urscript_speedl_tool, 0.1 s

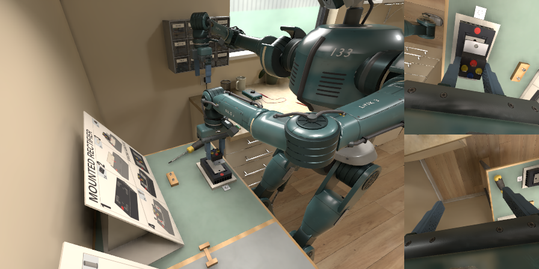R -10 249 866, 0 100 0, 39 0 -92, 110. L 25 438 556, 0 100 -1, -92 -1 -40, 40. Base. Camera 528, -3 54 84, 100 5 0

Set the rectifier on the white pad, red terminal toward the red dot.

speedl(in_tool([0.000, 0.000, 0.000, 0.00, 0.00, 0.00]), a=5) # right
rq_move(0) # right
speedl(in_tool([0.000, 0.000, 0.027, 0.00, 0.00, 0.00]), a=5) # left
rq_move(176) # left
set_base([0.000, 0.000, 0.00])
